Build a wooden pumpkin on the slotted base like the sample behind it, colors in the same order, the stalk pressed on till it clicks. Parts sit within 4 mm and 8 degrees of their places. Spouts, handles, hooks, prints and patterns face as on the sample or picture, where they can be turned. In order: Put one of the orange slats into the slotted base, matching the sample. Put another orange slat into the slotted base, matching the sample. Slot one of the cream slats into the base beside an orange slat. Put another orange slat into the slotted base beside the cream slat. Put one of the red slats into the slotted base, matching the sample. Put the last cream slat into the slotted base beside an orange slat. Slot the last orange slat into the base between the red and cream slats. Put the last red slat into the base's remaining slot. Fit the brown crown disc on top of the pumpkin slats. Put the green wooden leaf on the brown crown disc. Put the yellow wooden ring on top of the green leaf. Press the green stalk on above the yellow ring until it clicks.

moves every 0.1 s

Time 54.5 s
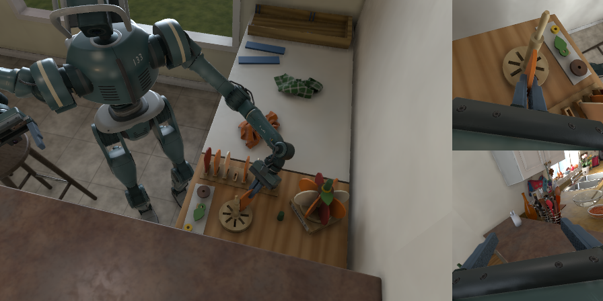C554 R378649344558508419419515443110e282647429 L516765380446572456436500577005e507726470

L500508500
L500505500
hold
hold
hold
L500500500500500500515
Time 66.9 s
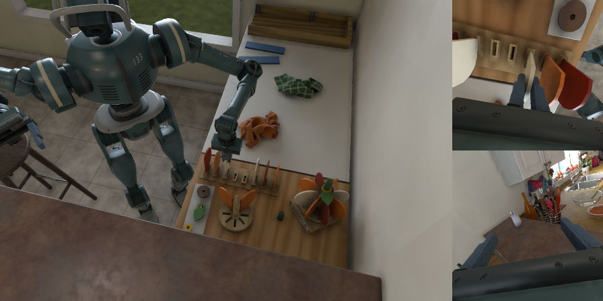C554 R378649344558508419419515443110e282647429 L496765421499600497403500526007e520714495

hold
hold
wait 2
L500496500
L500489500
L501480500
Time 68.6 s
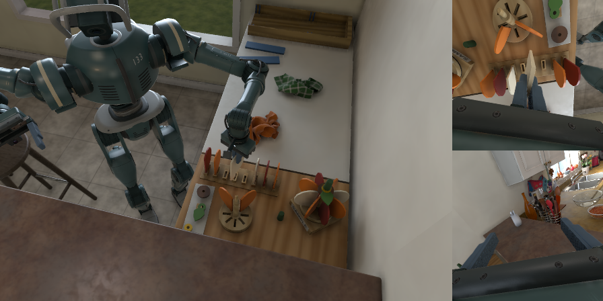C554 R378649344558508419419515443110e282647429 L505732399499600499423500564005e523695471

L511473475500518499500e496475477
L511474474499518500500e494477476
L511475474499519500500e493476478
L512476473500519499500e490476475
L512479471500519499500
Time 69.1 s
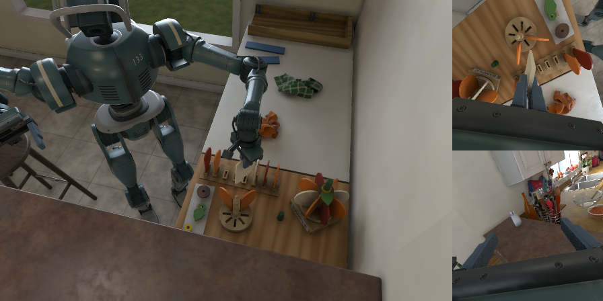C554 R378649344558508419419515443110e282647429 L511719385499600499449501586005e519682459

L513489469500519500500
L513500469500519500500
L511516475500519499500
L508528482499519499500
L505537490499519499500
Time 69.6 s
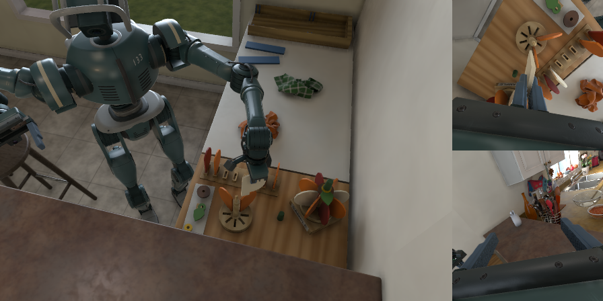C554 R377649344558508419419515443110e282647429 L517721371500600500482500598005e511680446

L503540495499518500500
L501546498500516500500
L500550500500514500500
L500548500500509500500
L500541500500504500500
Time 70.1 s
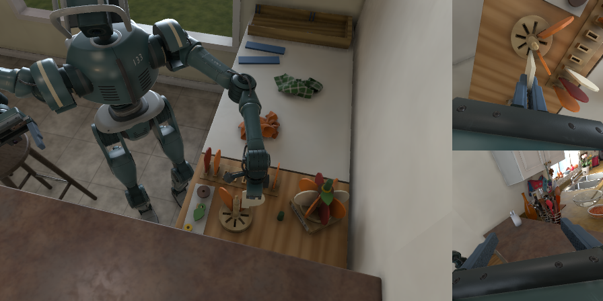C554 R378649344558508419419515443110e282647429 L518745370500600499509501600005e510690445

L500529500
L500518500
L500508500
hold
hold
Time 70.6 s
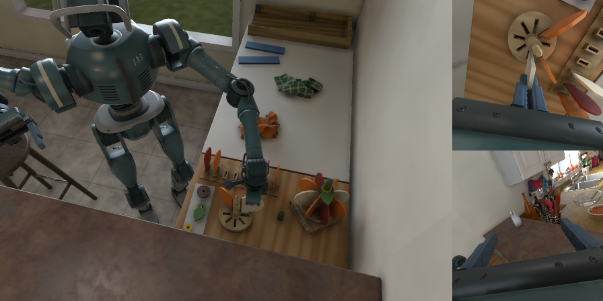C554 R378649344558508419419515443110e282647429 L518754370500600499510501600005e508694445

hold
L500505500
L500510500
L500514500
L500514499
L500515499
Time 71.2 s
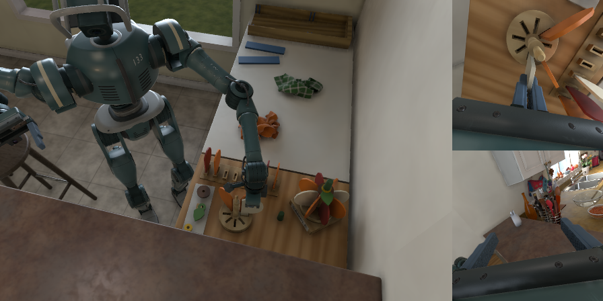C554 R378649344558508419419515443110e282647429 L518759370500600499510501600005e507697444

L500515500
L501514500
L500511500
L500506500
hold
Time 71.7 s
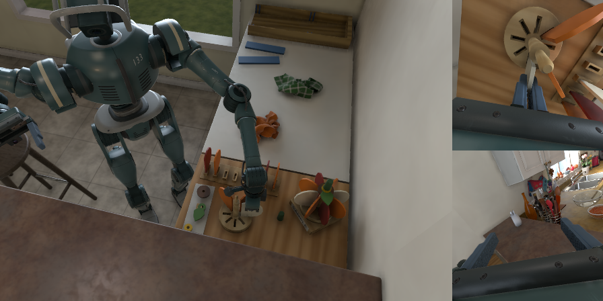C554 R378649344558508419419515443110e282647429 L518766370500600499510501600005e506699444

hold
L500500500500500500515
hold
hold
hold
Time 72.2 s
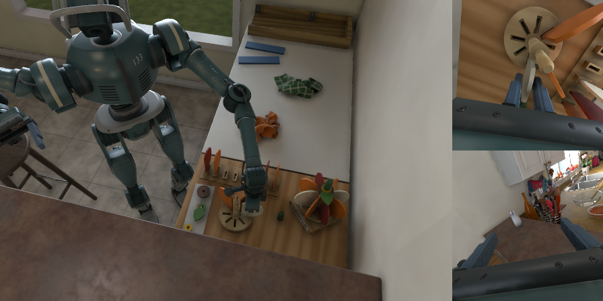C554 R378649344558508419419515443110e282647429 L518766369500600499510501600020e506699444

L500497500
L500491500
L500480501500499499500
L501468501500496499500
L504465504500492498500
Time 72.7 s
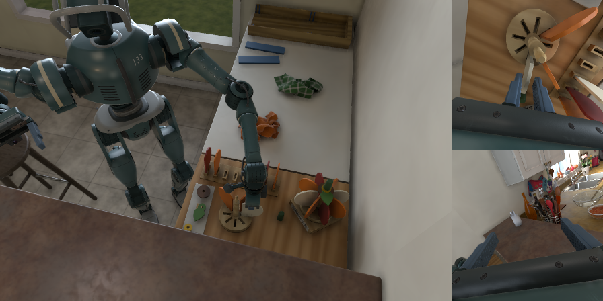C554 R378649344558508419419515443110e282647429 L518758370501600499507501600020e508696445

L508473509500486496500
L511484513501482495500
L513491515501481494500
L513495516501481494500
L512498516501481495500
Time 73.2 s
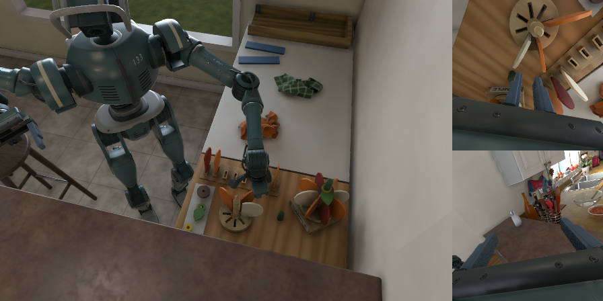C554 R378649344558508419419515443110e282647429 L523749376510600501477501597020e514692451

L512499516502481495500
L512499516502481495500
L512499516502481495500
L512500516503481496500
L511500516504481496500
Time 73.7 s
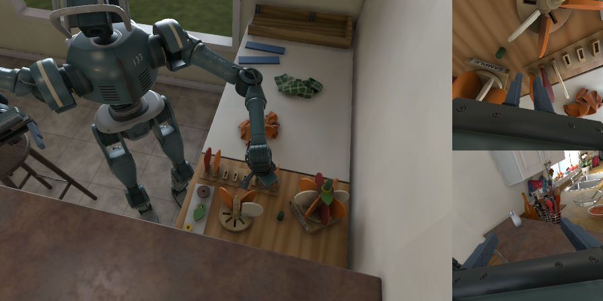C554 R378649344558508419419515443110e282647429 L530749385516598510445501583020e516691455

L511500516504481496500
L512500516504481496500
L512501517504481496500
L511500517504482496500
L511500517504482497500
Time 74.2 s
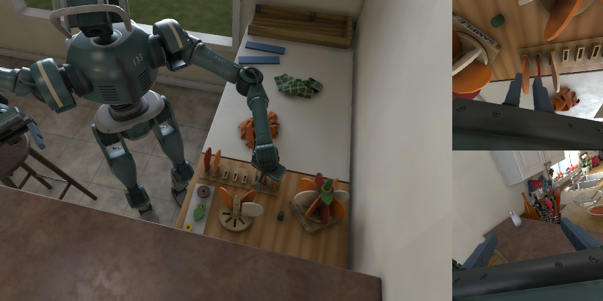C554 R378649344558508419419515443110e282647429 L536749393518596522420501560020e517691456

L511500517505481497500
L511501518505481497500
L512502520505483498500
L516504524504485499500
L514507522503489499500
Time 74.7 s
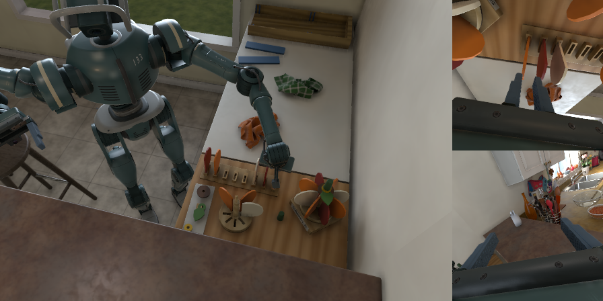C554 R378649344558508419419515443110e282647429 L543750404512593535405500531020e518692457

L510509517
L505508509
hold
hold
hold
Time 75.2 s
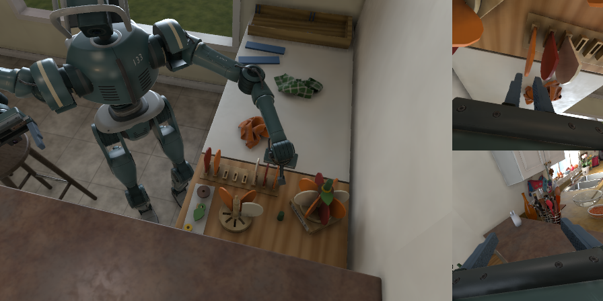C554 R378649344558508419419515443110e282647429 L546753408511592537404501527020e519693460

L501505503
L502512506
L504523510
L504529512
L503525510
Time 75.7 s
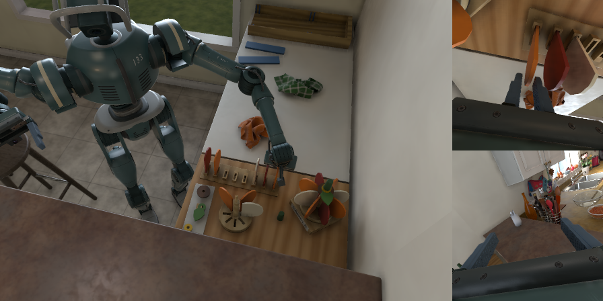C554 R378649344558508419419515443110e282647429 L547762413511592537404500527020e519696463

L502516507500500500480
L501509504
L501505502
hold
hold
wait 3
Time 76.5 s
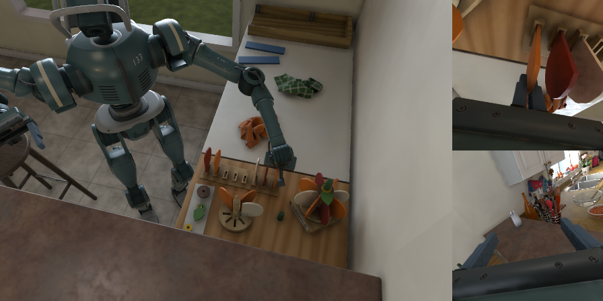C554 R378649344558508419419515443110e282647429 L548766414511592537404501527005e519698464

L500496500
L500489500
L500480500
L500473500500501500500
L499465498500506500500
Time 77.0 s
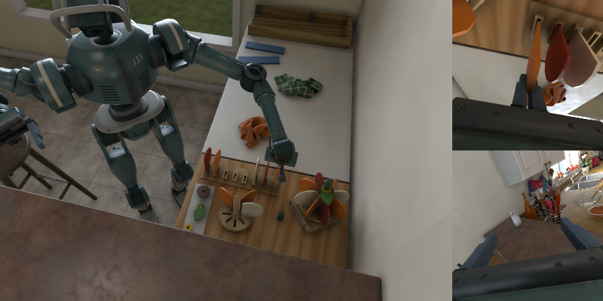C554 R378649344558508419419515443110e282647429 L548757414511592537404501528005e521695465

L499461495500512500500
L497467491500516500500
L496475489501518500500
L495481488501519500500
L495484487500519500500
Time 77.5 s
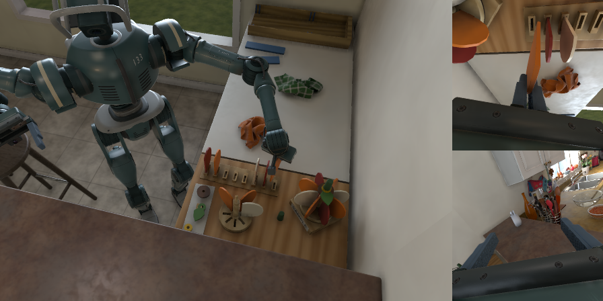C554 R378649344558508419419515443110e282647429 L546742409523592532417501556005e522688466

L495486486500519500500
L494486485500519500500
L493488484500519500500
L493489484500519500500
L492490484500519500500
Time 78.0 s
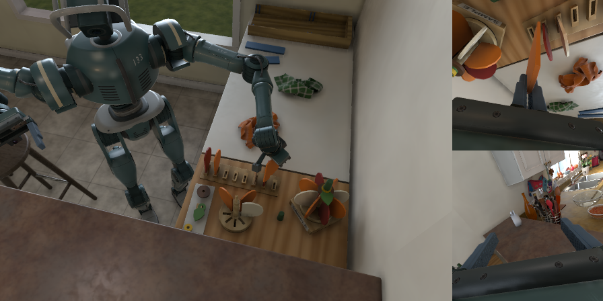C554 R378649344558508419419515443110e282647429 L542735401533592522442501581005e522684465

L492490483500519500500
L492490483500519500500
L492491483500518500500
L492492482500518500500
L491492482500519500500
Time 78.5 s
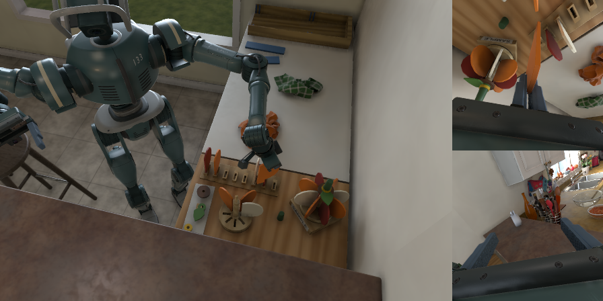C554 R378649344558508419419515443110e282647429 L538730392539592510473501596005e521682462

L491492482500519500500
L491493482500519500500
L491493482500519500500
L491492482499519500500
L491492482499519500500
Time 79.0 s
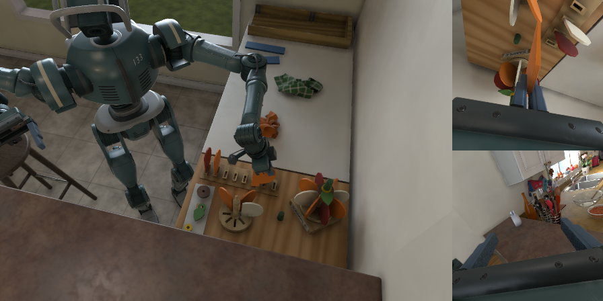C554 R378649344558508419419515443110e282647429 L533726382540592496508501600005e520680460

L490492482500519500500
L490493482500519500500
L490494482500519500500
L490495481500519500500
L490496481500519500500
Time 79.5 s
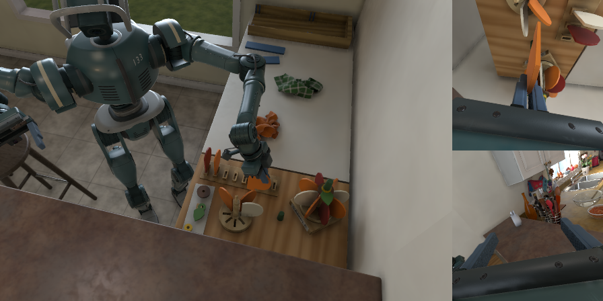C554 R378649344558508419419515443110e282647429 L527723373536591483542501591005e519678457

L489498481500519500500
L489499481499519500500
L488502480499519500500
L487507478500518500500
L486519476500517500500
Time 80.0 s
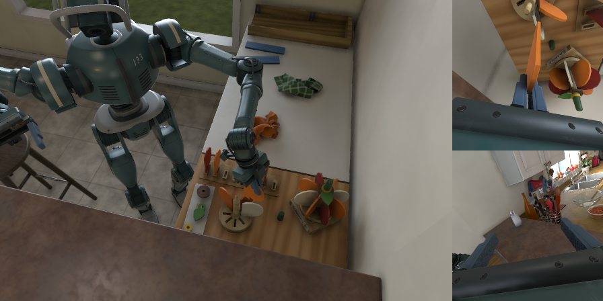C554 R378649344558508419419515443110e282647429 L521724362529591471570501572005e516679453

L485531476500515500500
L489542482500509500500
L494549490
L498548496
L499542499499500500500
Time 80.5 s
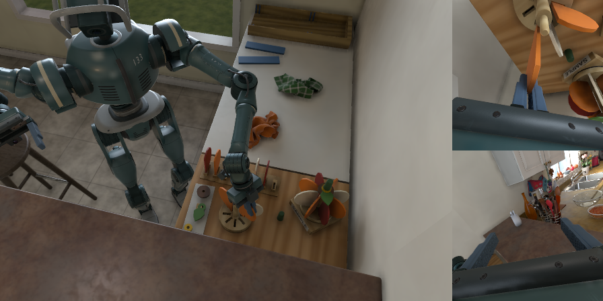C554 R378649344558508419419515443110e282647429 L517747355525591468577501563005e512689447

L500530500
L500519501
L500508500
hold
hold
hold
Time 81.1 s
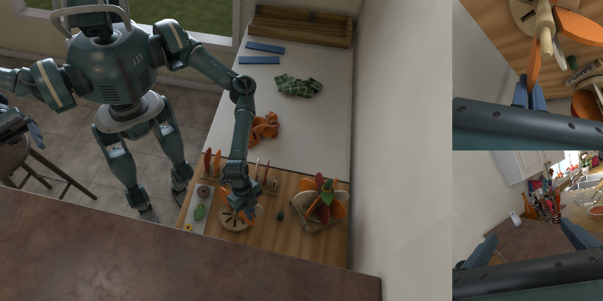C554 R378649344558508419419515443110e282647429 L517754355525591468577501563005e511693447

L500504501
L500509501501500500500
L501514501
L500515499
L500516500
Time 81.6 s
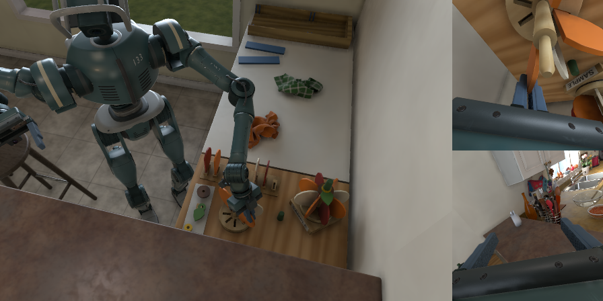C554 R378649344558508419419515443110e282647429 L517760355525592468577501563005e510695447

L499515500
L500513500
L500511501
L500506501
hold
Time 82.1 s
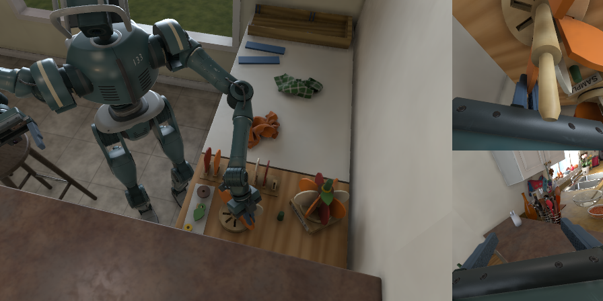C554 R378649344558508419419515443110e282647429 L517766355525591468577501563005e508698446

hold
L500500500500500500515
hold
hold
hold
L500499500
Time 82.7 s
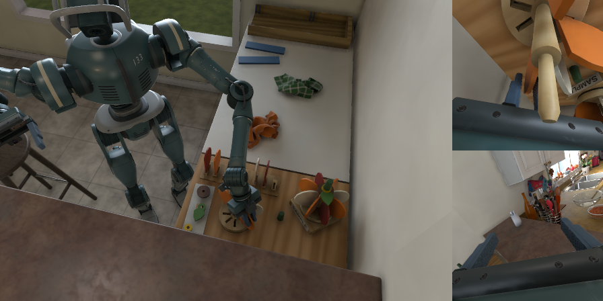C554 R378649344558508419419515443110e282647429 L517766355525591468577501563020e508698446

L499494501
L498488502
L497477504500501500500
L495467507501502500500
L492458511502504501500
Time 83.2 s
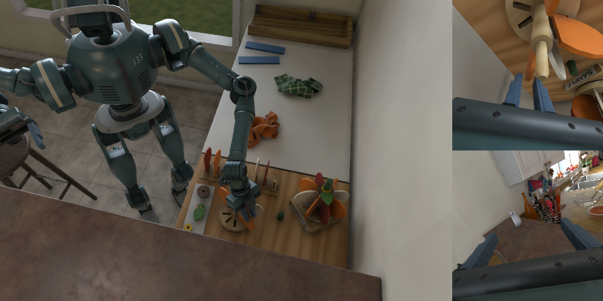C554 R378649344558508419419515443110e282647429 L516756357525591468578501562020e512694449

L489457517503508503500
L484464526505513503500
L480475534506516503500
L477486539507517504500
L476492541507517504500
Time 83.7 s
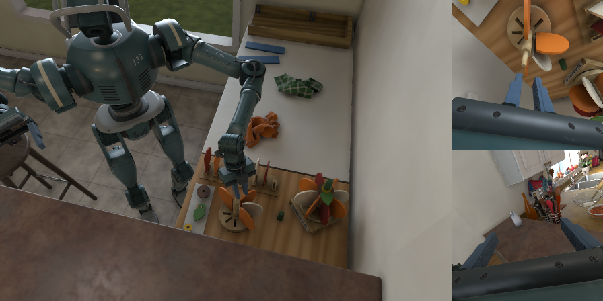C554 R378649344558508419419515443110e282647429 L507740371514595471590500543020e520686460

L475497542507517503500
L475500543507517503500
L475502543508517502500
L475503543508517502500
L475503543508517501500
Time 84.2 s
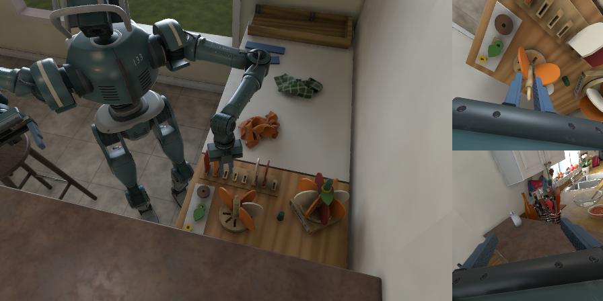C554 R378649344558508419419515443110e282647429 L494739394503598481599500514020e525685473

L476503544508517501500
L476503544508517500500
L476503544508517500500
L476504544508516500500
L477508543507514500500
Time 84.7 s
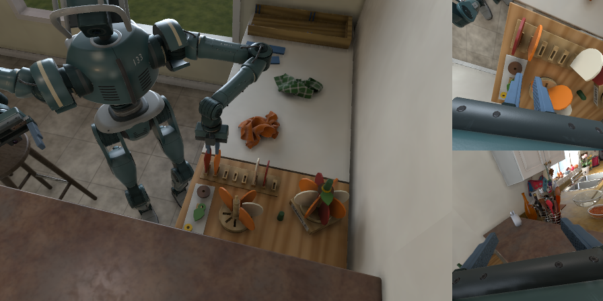C554 R378649344558508419419515443110e282647429 L482741417499600494599500483020e527685482

L482517534505509499500
L488524522502505499500
L494523511501502500500
L498516503
L500508500
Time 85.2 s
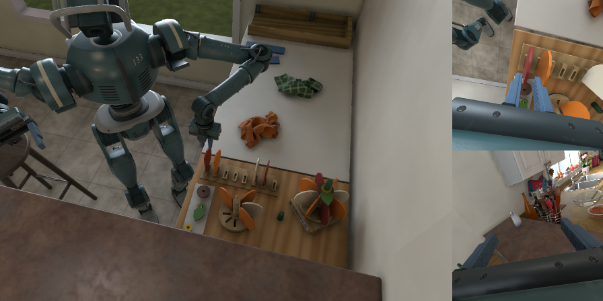C554 R378649344558508419419515443110e282647429 L476750428500600498597499474020e527689485

hold
hold
hold
L500506499
L500514499
L500524500
